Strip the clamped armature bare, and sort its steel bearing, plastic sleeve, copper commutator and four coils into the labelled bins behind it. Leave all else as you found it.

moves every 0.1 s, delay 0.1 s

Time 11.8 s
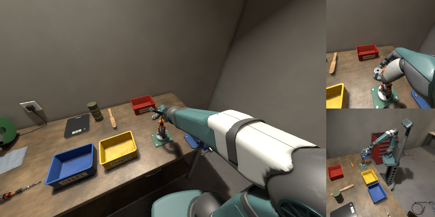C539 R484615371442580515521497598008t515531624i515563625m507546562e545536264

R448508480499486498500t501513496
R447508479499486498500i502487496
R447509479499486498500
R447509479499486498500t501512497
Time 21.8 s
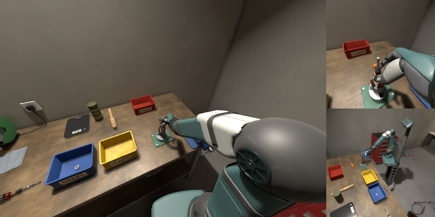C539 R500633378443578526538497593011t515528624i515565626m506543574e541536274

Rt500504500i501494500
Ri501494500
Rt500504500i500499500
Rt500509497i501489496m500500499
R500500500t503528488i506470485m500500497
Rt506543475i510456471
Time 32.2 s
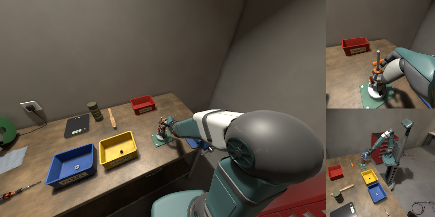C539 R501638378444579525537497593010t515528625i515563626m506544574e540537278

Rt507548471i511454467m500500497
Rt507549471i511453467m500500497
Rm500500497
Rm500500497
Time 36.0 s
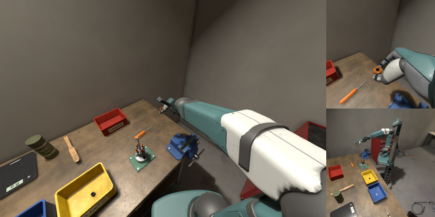C539 R501605378444579525537497593010t515528624i516562626m507545562e546537257

B521499451
B515499463
B509500479
R500499499
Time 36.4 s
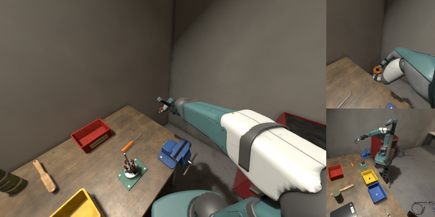C540 R501605378444579525537497593010t515528624i516562626m507545562e546537257

R499500499
Rt503514496i501486495
R500500500
hold
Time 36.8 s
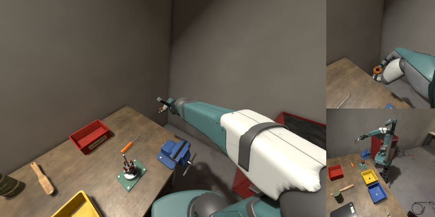C539 R500605378444579525537497593010t516528624i515562626m507545562e546537257

hold
R488503500500497500500
R475506501500494499500
R462510503500490498500
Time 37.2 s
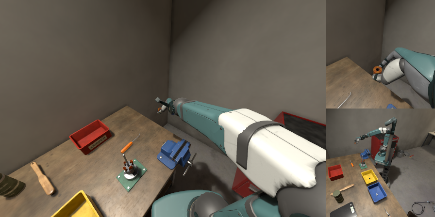C539 R495606378443579522532497595010t517528624i515562625m507545562e546537260

R452511502499488498500
R447512502499487498500
R445512502500487497500
R444512501500487497500
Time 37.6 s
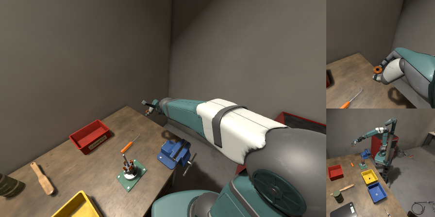C539 R477611379443582513517496599010t517528624i515562625m507545562e542536269

R444511501500487497500
R444511501500487496500t500515496i502486496
R443512501500487495500
R443512501500487495500
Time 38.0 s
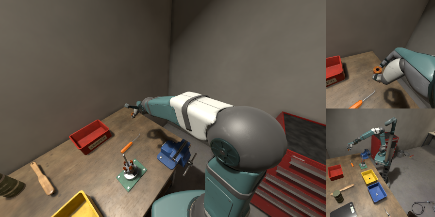C539 R451617379448586500495497600010t516529624i515562626m507545562e530539285

R444512501501487495500
R444512501501488495500
R444512501501488495500
R444512500501489495500
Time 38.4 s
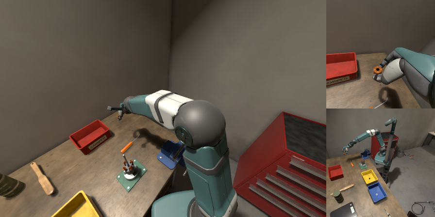C539 R431621379456589493479497598010t516529624i515562626m507545562e520543294

R445512500501489496500
R444512501501490496500
R445513501501491497500
R445514501501491497500
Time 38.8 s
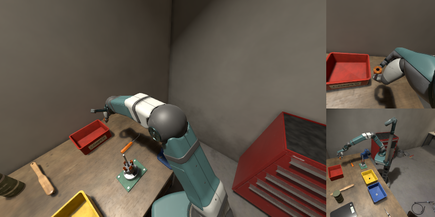C539 R408627380464592488463498593010t516529624i515562626m507545562e505553303

R445513501501492498500
R446513501501493498500
R449514501501494499500
R459512501501495500500
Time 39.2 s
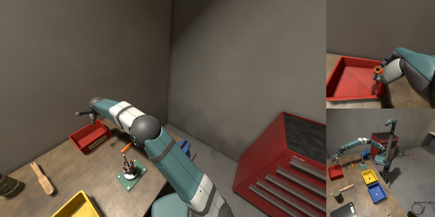C539 R385633380469594485452499588010t516529624i515562626m507545562e489570310

R471509500501496500500
R485504500
hold
hold
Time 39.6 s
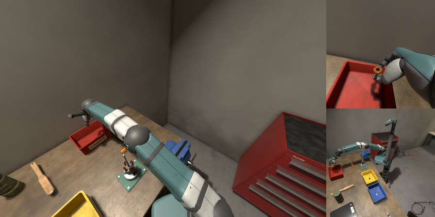C539 R375636380471594484449499586010t516529624i515562626m507545562e480586314

R500499500
hold
R500502500
R501509500
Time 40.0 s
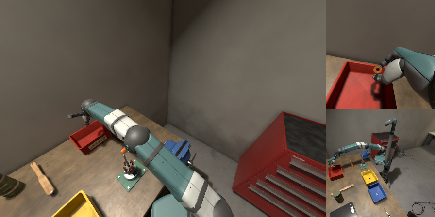C539 R374636380470594484449498586010t516529624i515562626m507545562e480586314

R501520500
R500531500
R500539500
R500542500
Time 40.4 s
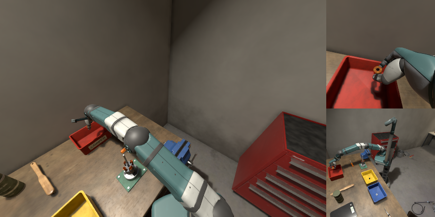C539 R374647380470594484449498586010t516529624i515562626m507545562e479587314

R500542500
R500537500
R501531500t500511497i502489496
R501523500t500504499i501496499
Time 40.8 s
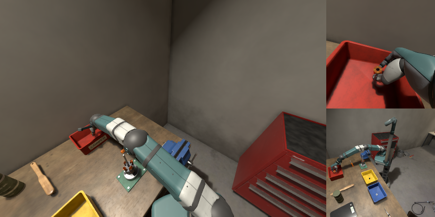C539 R374665380471594484449498586010t515529624i515562626m507545562e477594316

R501516500t500499500i500501500
R500509500t500497500i499503500
Rt500495500i499505500
Rt500490500i500512499m500499505
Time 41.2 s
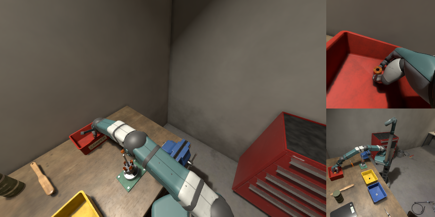C539 R374670380470594484449498586015t515525624i515566626m507545562e476596316

R501499500t500494500i500509500m500499504
Rt500497500i500505500m500499509
Rm500499507
R500498500t500501500i500499500m500500506
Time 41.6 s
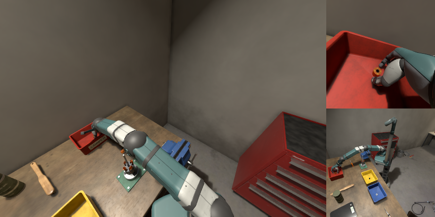C539 R374670380470594484449498586024t515520624i515574626m507543571e476596316

R500487500m500500503
R500475500t500502500i500498500
R501462500t500505499i501494499
R501454500t500501500i500498500m500500501
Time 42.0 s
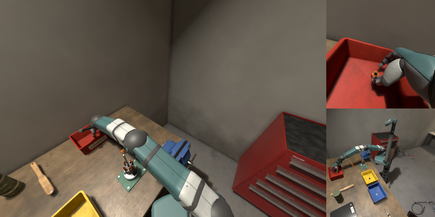C539 R374663380470594484449498586022t515521624i515573626m507543573e477594316

R502452499t500505499i500494499m500501500
R506454498500499499500t500500501i500501500m500501501
R518459494500499498500
R532466490500499497500t500498500
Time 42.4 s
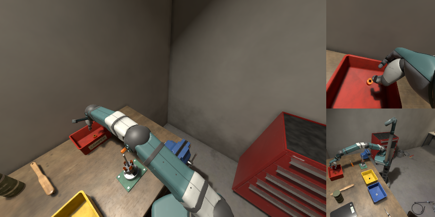C540 R378641379472595484448499586018t515524625i515570625m507544574e482581312

R542474485501499497500
R547482482501499496500
R549488480501498495500
R549491478501497494500
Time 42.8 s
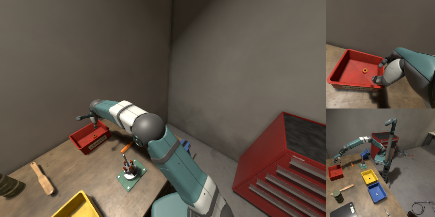C539 R395633373476596485447499585020t515523624i515571625m507544574e492564307

R549494476501496494500
R548496474501495493500
R547498473501494493500
R546498472501494493500
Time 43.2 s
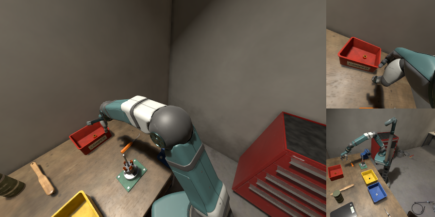C539 R418630361486598487441502581020t515522624i515571625m507544574e510547295

R546499469501494493500
R545500467501493493500
R543501466500493494500
R541501465500494494500
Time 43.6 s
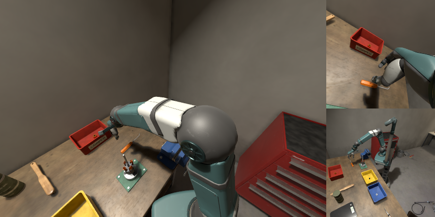C539 R436630349494599488435505576020t515522624i515571625m507544574e521541286

R540503463500494495500
R538504461500494496500
R534507461500494496500
R528510464500494497500
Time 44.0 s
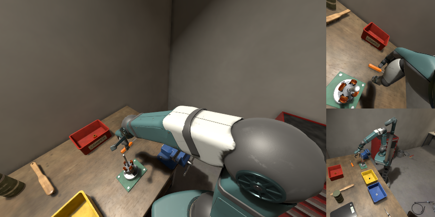C539 R455632331502599489428509569020t515522624i515571625m507544574e539536271

R518513473500495498500
R510514483499497498500
R503509493
hold
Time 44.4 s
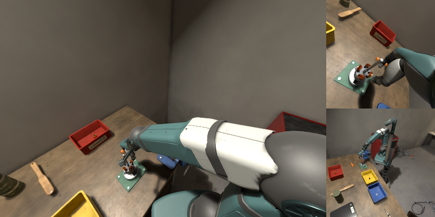C539 R461636323504599489425511565020t515522624i515571625m507544574e544536268

hold
R500500500
hold
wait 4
R500509497500499500500
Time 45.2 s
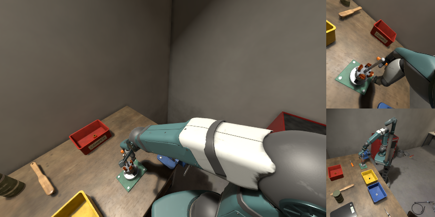C539 R461637323505599489425511565020t515522624i515571625m507544574e543536268

R500517495
R500517496500499500500
R501513497
R501510498
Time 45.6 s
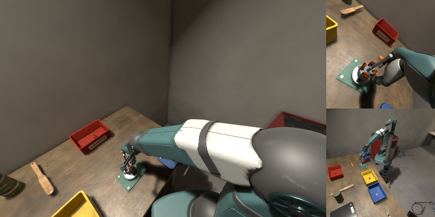C539 R461642322505599489424511565020t515522624i515571625m507544574e541536270

R501508498
R500505499
hold
hold
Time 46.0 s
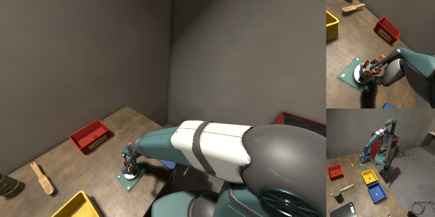C539 R461646321505599489424511564020t515522624i515571625m507544574e539536271

Rt500504500i500496500
hold
Rt500504500i500496500
Rt500504500i500496500
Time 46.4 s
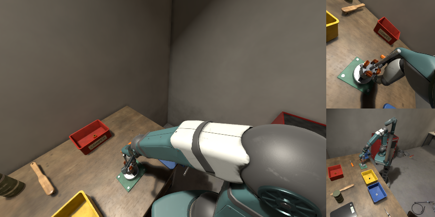C539 R461645321505599489424511564015t515526624i515567625m507544574e539536271

Ri500496500
Rt500503500i500496500
Rt500503500i500495500
Rt500503500i500495500
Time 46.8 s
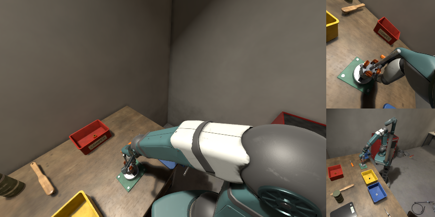C539 R461645321505599489424511564009t515529624i515563625m507544574e539536271

Rt500503500i499500500
Rt501509498i502490497m500500499
Rt503528489i506471487m500500497
Rt506543476i510457473
Rt507546471i511455468m500500497
Rt507547470i511454467m500500497
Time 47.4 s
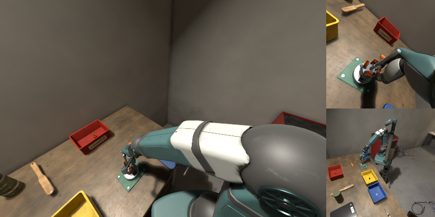C539 R461646321505599489424511564004t515533624i516560625m507544572e539536271

Rt507546471m500500497
Rt507545472m500500497
Rm500500497
R499498501
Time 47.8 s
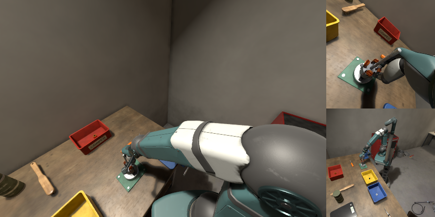C539 R461646321505599489424511564004t515534623i515562625m507544569e539536271

R499492501m500500497
R499485501
R499476501m500500497
R500471500
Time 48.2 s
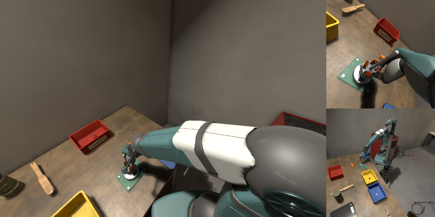C540 R461643321505599489424511564003t516535623i515562625m507544565e541536270

R499471501t507543473i512451465m500501498
R497475505500501501500
R487483514501502501500t506541474i512450465
R477490524501502502500
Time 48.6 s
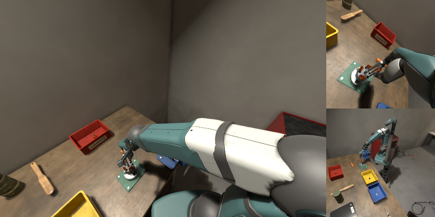C539 R459631323503599489425510565003t516536623i515563625m507545563e545536267

R468496532501503503500
R462499535502504504500
R460500535502503506500
R458500533503503507500
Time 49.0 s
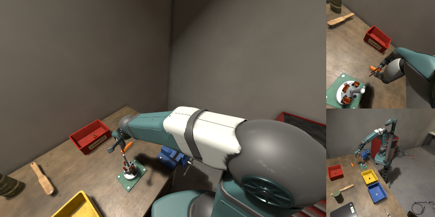C539 R447629334499600490427506568003t516537622i515564625m507545563e535537275

R456500531503503508500
R455500529503503509500
R454500526503502510500
R454500525504502510500
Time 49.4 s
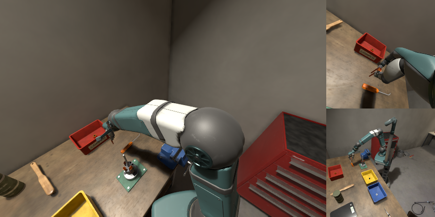C539 R425629349487599495430495572003t516537622i515564625m507545563e517542287

R453499523503502511500
R451499522503502511500
R450500520503501510500
R450501519503501509500
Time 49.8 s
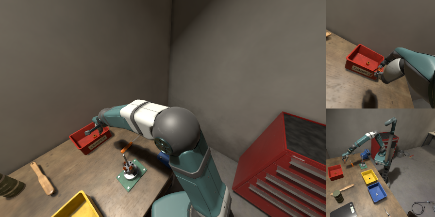C539 R406628358475597499434484573003t516537622i515564625m507545563e508548294

R449502518502500508500
R449503518502500508500
R450506517502500507500
R453509516501499505500t505540475i512449464
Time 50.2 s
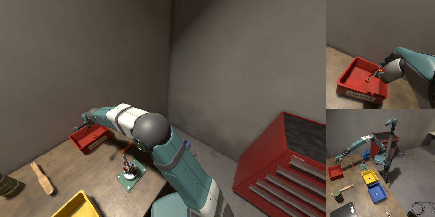C539 R384629366464593501436475573003t516537622i515564625m507545563e494560301

R463511514501500504500
R475511511
R487506506501500502500
hold
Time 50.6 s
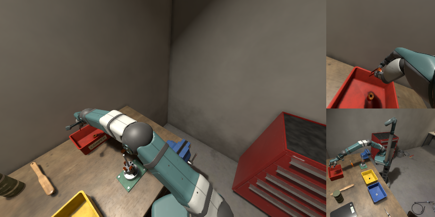C539 R367634373460591502437471572003t515537622i515564625m507545563e482576307

hold
hold
hold
R500511500
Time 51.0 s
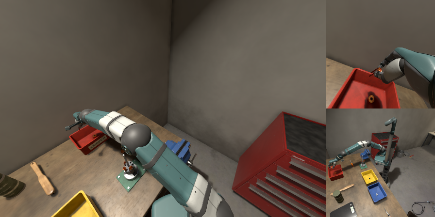C539 R367633373459591502437470572003t515537622i515564625m507545563e482576307

R500523500
R500535500
R500541500
R501540500
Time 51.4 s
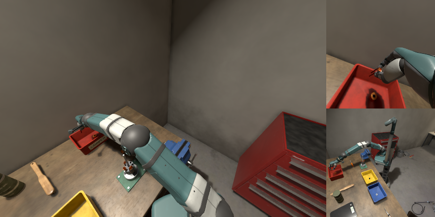C539 R367642373459591502437470572003t515537622i515564625m507545563e480579308

R501535500t504532484i509458476
R500526500t501512496i502484495
R500518500t500499500i500501500
R500509500t500498499i500504500
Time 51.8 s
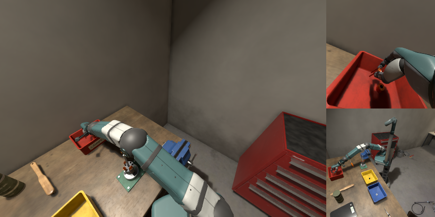C539 R367658373459591502437470572005t515535623i515563625m507545563e477586310

R501503500t500497499i500506500
Rt500488501i500509500m500498503
Rt500488502i500507500m500498507
Rt500492502i500501500m499499508
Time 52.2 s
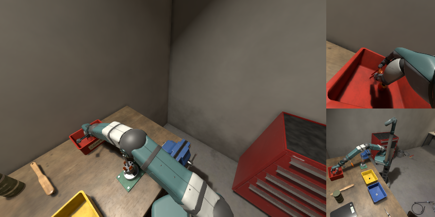C539 R367660373459591502437470572016t515527623i515572625m507544564e477586310

Rm499500506
Rm500500505
Rm500500502
Rm500500502
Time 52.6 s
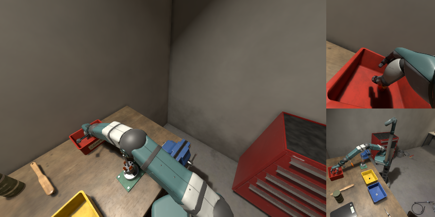C539 R367660373459591502437470572020t515522625i515572625m506543572e477586310

R500499500
R500490500
R500479500
R501470500
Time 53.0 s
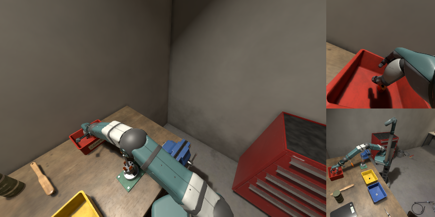C539 R367656373459591502437470572020t515522625i515572625m506543574e478584310

R501468500
R504474500
R509482501499501500500
R520486502499503500500
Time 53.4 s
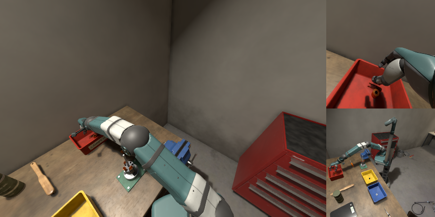C539 R368645373459591502438470572020t515522625i515572625m506543574e480580309

R533485504499504500500
R543484504499505501500
R549484505499506500500
R551485506498506500500
